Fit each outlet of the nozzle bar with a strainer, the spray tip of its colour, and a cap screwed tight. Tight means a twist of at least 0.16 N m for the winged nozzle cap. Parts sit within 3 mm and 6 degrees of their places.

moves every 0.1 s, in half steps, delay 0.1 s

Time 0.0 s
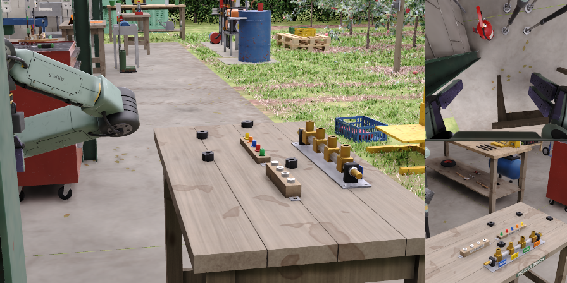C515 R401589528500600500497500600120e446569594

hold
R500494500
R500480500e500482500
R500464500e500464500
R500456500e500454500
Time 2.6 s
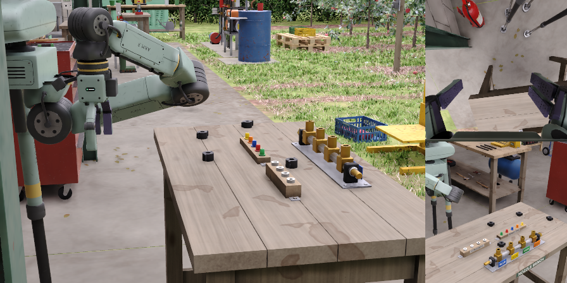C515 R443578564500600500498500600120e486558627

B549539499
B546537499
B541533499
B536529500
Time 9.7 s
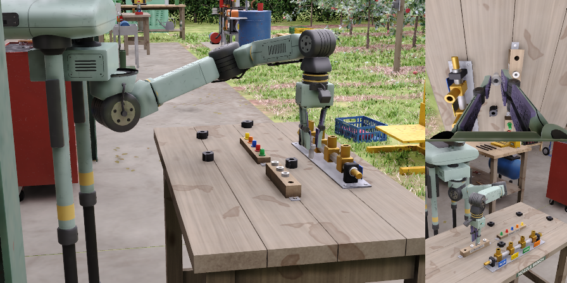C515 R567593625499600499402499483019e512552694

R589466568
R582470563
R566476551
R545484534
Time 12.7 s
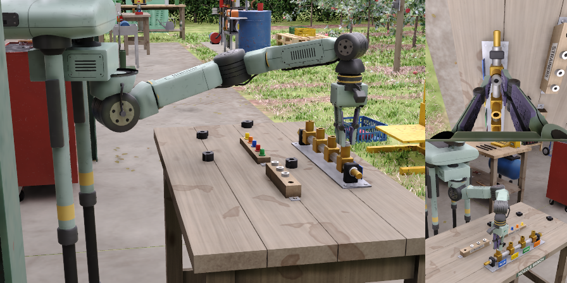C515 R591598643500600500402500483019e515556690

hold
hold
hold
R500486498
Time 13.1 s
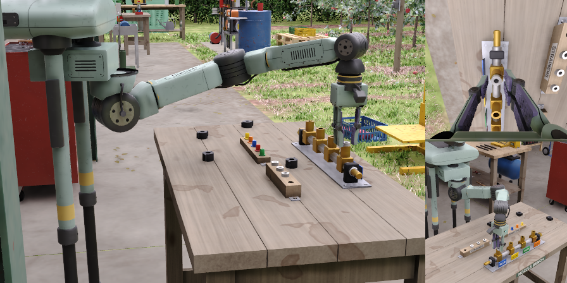C515 R591598643500600500402500483031e515556690

R495470497
R474464488
R448472477
R425488469
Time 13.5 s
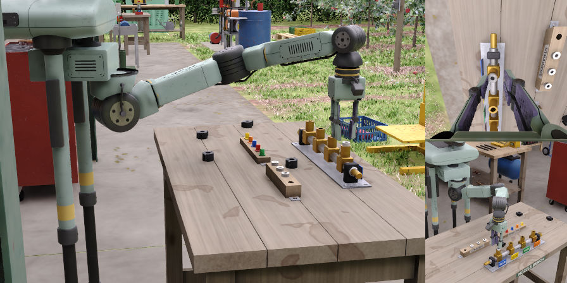C515 R587593641500600500402500483031e515554690

R405506459
R397520457
R396528455
R400536456
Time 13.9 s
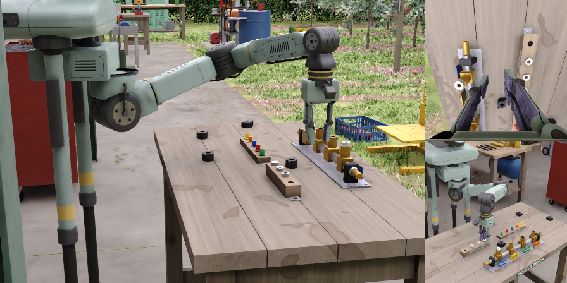C515 R568594633501600500402501483031e510552699

R403542458
R424538467
R448532477
R472520488
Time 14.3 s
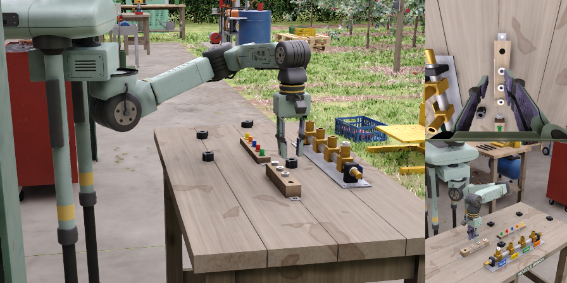C515 R550602625501600500402501483031e507553704

hold
hold
R500502500
hold
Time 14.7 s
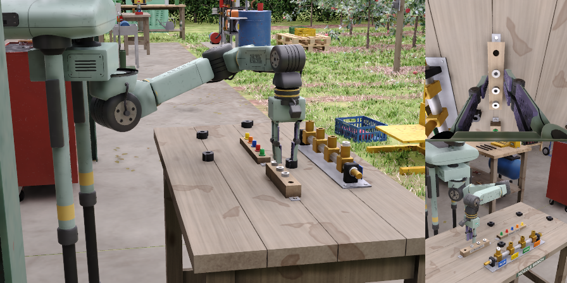C515 R548603624500600500402500483031e507554704

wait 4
R502500502
hold
hold
hold
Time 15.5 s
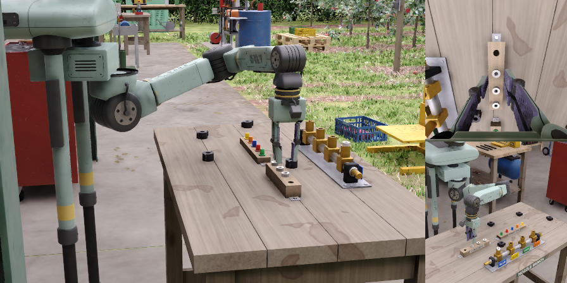C515 R548604625500600500402500483031e507554704

R502522500
R502542502
R502548502
R500540502500502500500
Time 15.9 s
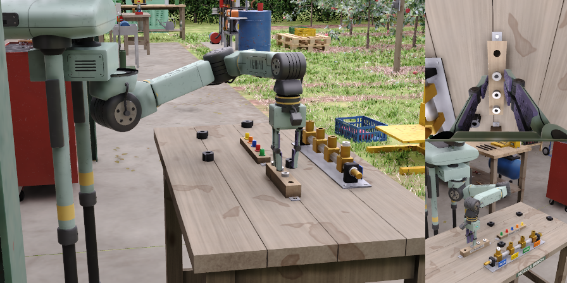C515 R549609625500600500402500483031e508556705

R500524500
hold
hold
R500500500500500500484
hold
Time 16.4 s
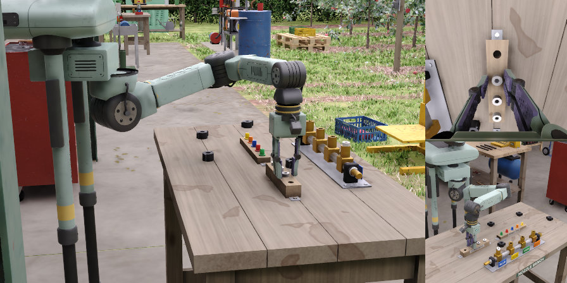C515 R549614625500600500401500483031e508559705

hold
hold
hold
hold
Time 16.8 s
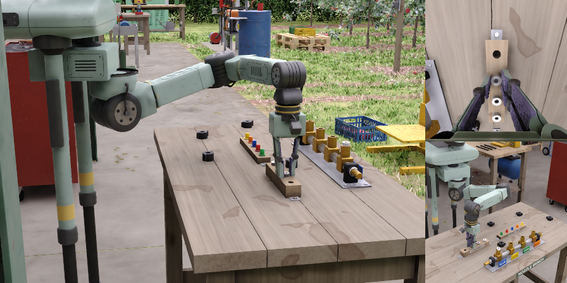C515 R548614625500600500401500483020e508559705

hold
R502500500500500500494
hold
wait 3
R502480500
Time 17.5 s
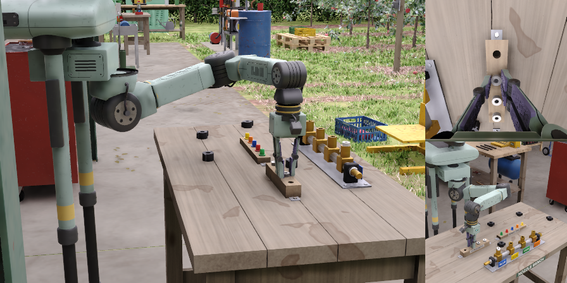C515 R549614625500600500401500483019e508559705

R502460502
R503448504
R510448511
R526450528
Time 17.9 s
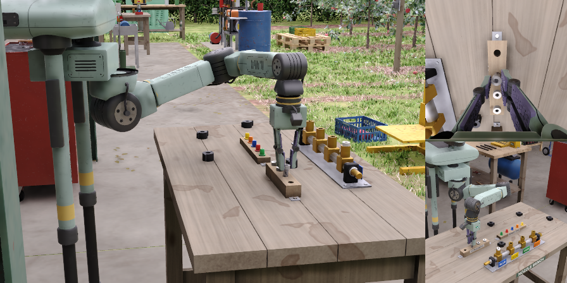C515 R549607625500600500401500483019e508556705

R544454550
R558458566
R565460573
R568464577
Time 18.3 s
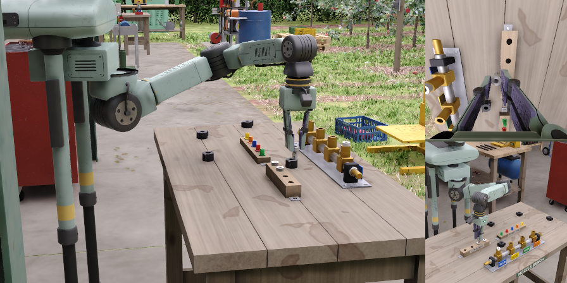C515 R557597634500600499401500483019e505553707

R568466577
R570470579
R570472577
R567474573
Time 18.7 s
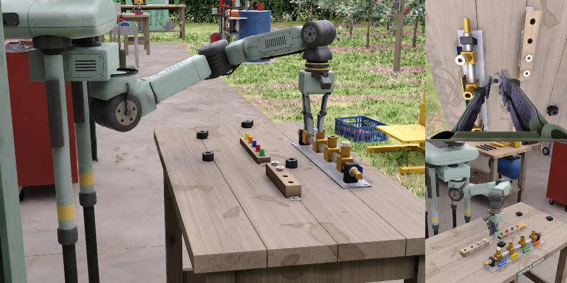C515 R572590651499600499401499483019e505551707

R563474572
R549480555
R534488537
R519494517
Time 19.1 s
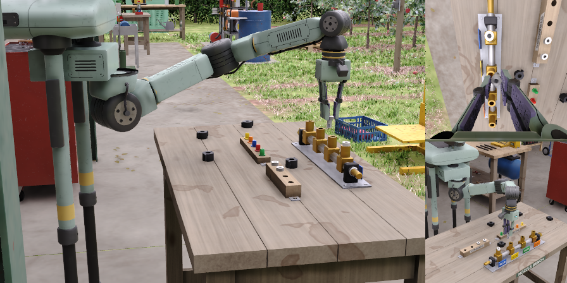C515 R584584666499600499401499483019e507550703

hold
hold
hold
hold
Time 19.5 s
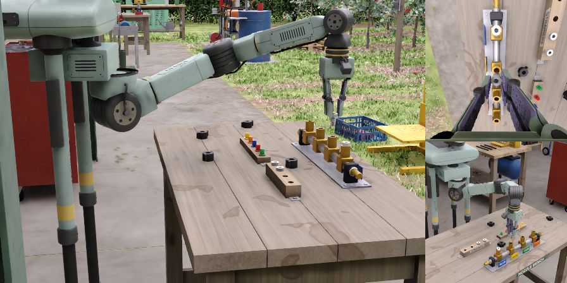C515 R587584668500600500401500483019e507550701

R500520500500498500500
R500540500
R500546502
R500540500
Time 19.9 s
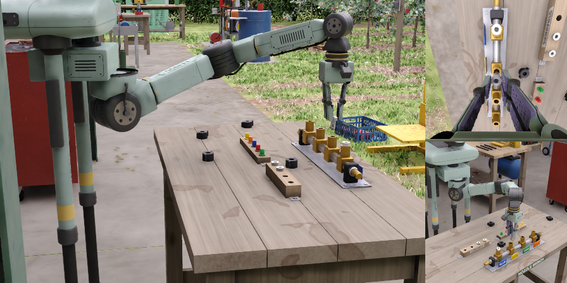C515 R587587668500600500402500483019e507552703

R500532500
R500528500
R500528500
R500526500
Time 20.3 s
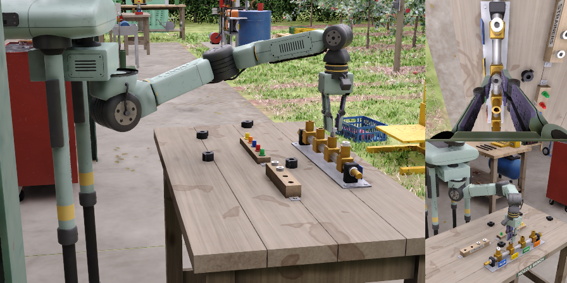C515 R587595668500600500402500483019e507555705

R500514500
hold
R500502500
hold
R500502500500500500512
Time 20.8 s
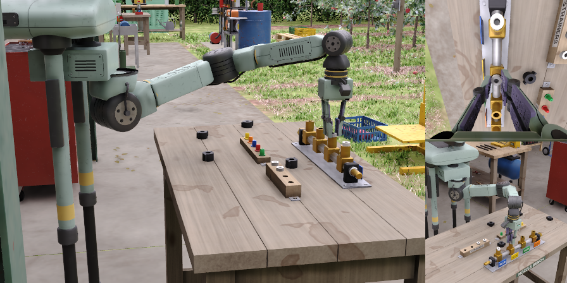C515 R587598668500600500402500483019e507557706

hold
hold
hold
R500496500
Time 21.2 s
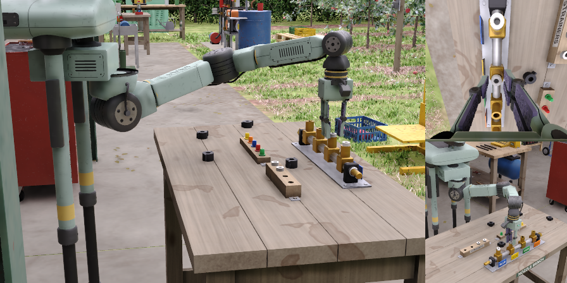C515 R587598668500600500402500483031e507557706

R500484500
R497468496
R482464485
R463470471
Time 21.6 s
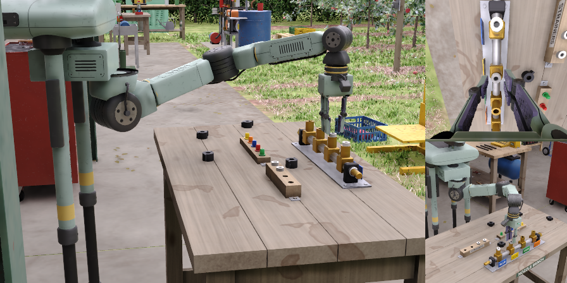C515 R586594667500600500402500483031e507555705

R441486456
R427500444
R418512439
R418520437
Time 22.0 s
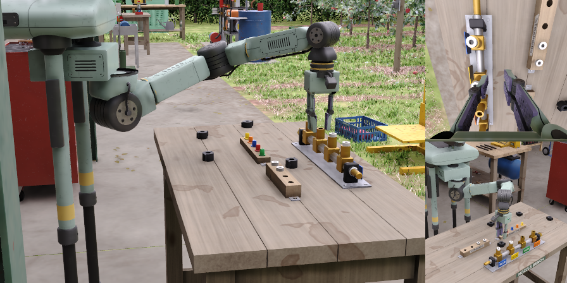C515 R573592657501600500402501483031e503553709

R418526437
R420528439
R423532443
R429534446
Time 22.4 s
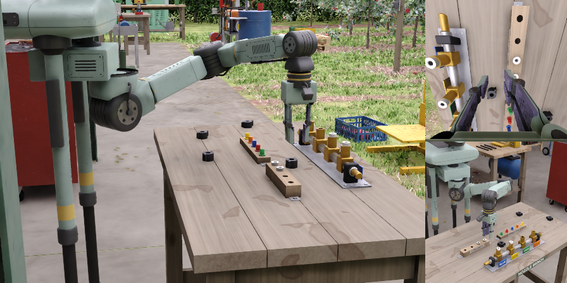C515 R556597645501600500402501483031e500553713

R447532459
R466526473e508518499
R484516488e506514499
hold
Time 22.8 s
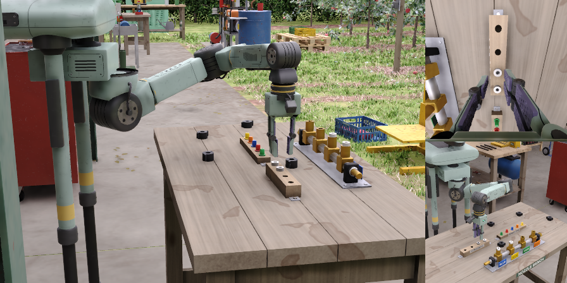C515 R546603637500600500402500483031e501555714

R500500500
hold
hold
R500522500
R500542500
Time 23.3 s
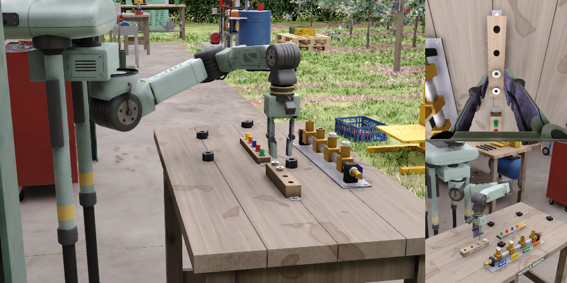C515 R546604637500600500402500483031e501555714

R500548502500502500500
R500540500
R500524500
hold
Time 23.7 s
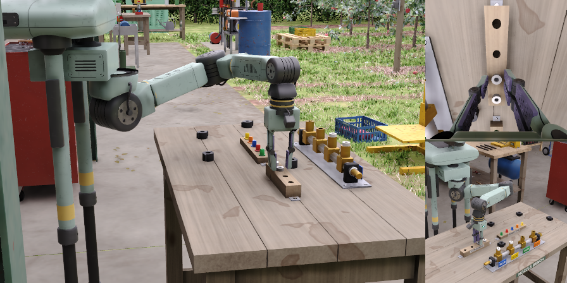C515 R546613637500600500401500483031e501560715

R500502500
R500500500500500500484
hold
hold
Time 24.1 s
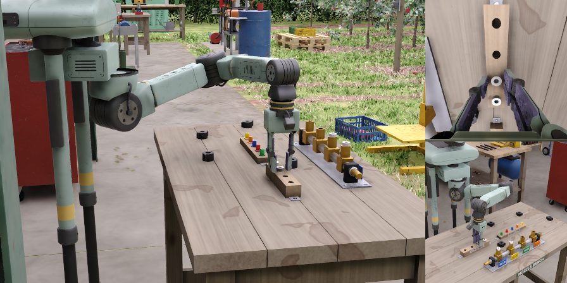C515 R546614637500600500401500483029e501560715

hold
hold
hold
R500500500500500500494
hold
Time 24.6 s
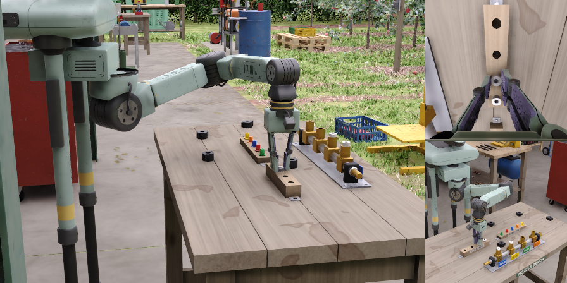C515 R546613637500600500401500483019e501560715

hold
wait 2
R500482500
R500464502
R501452504
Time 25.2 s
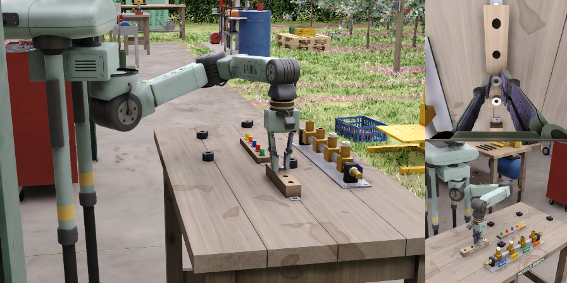C515 R546612637500600500401500483019e501559715

R505450509
R521454529
R536458553
R547462570
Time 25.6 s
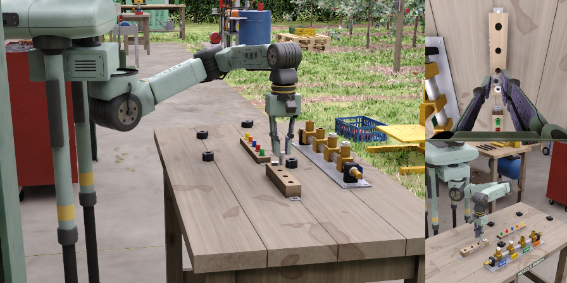C515 R548602640500600500401500483019e500555715

R552464579
R555468583
R557470587
R557472587
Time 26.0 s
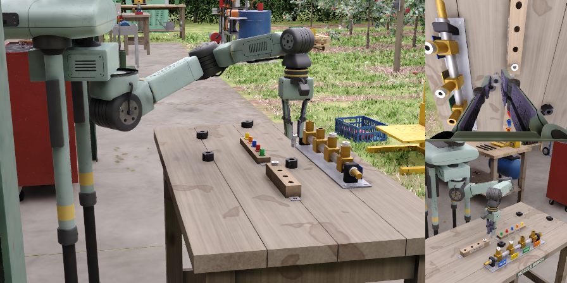C515 R559594656500600500401500484019e496554718

R555474585
R555474587
R555476585
R557476583
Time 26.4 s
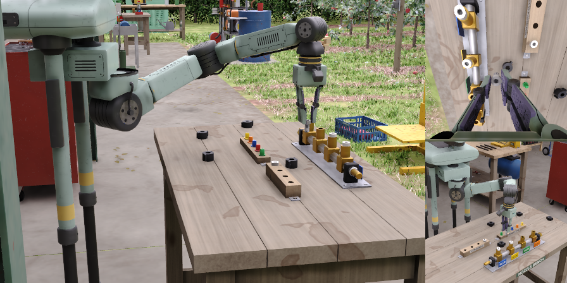C515 R570589674499600499401499483019e496553718

R552478575
R541484561
R528490540
R515496520
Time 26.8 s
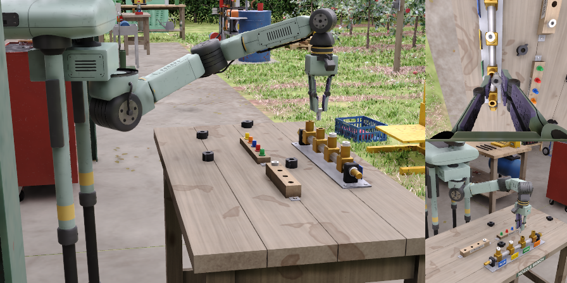C515 R581584690499600499401499484019e499551714

R505498505
hold
hold
hold
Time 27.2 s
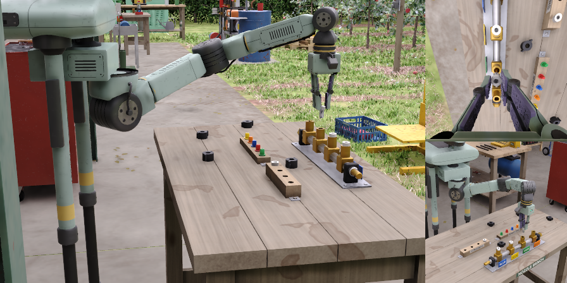C515 R582583693500600500401500483019e499551713

R500520500
R500540500500498500500
R500548500
R500538500
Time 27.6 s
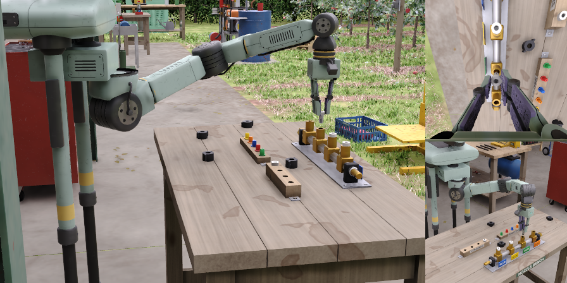C515 R582589693500600500402500483019e499553715

R498532500
R500528500
R500526500
R500524500
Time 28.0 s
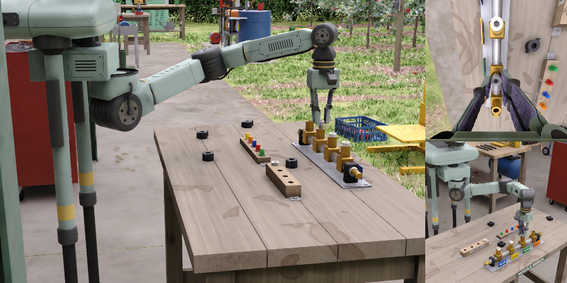C515 R582595693500600500402500483019e498556717

R500516500
hold
hold
R500500500500500500511
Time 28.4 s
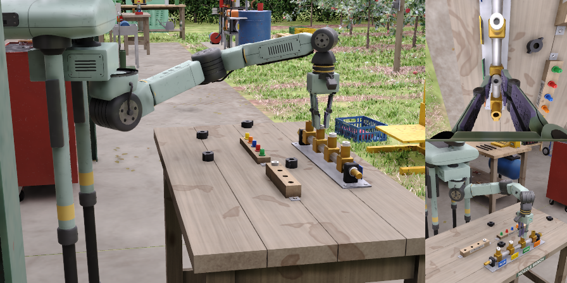C515 R582598693500600500402500483019e498558718

hold
hold
hold
R500498500
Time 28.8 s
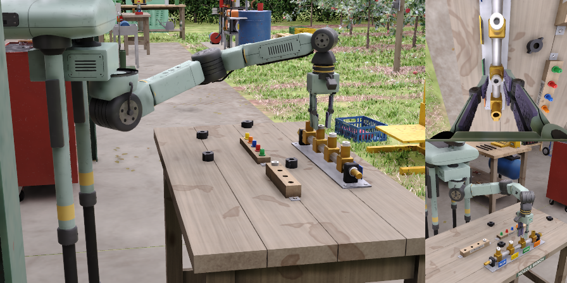C515 R582598693500600500402500483030e498558718

R500482500
R497466494
R480464477
R461472455
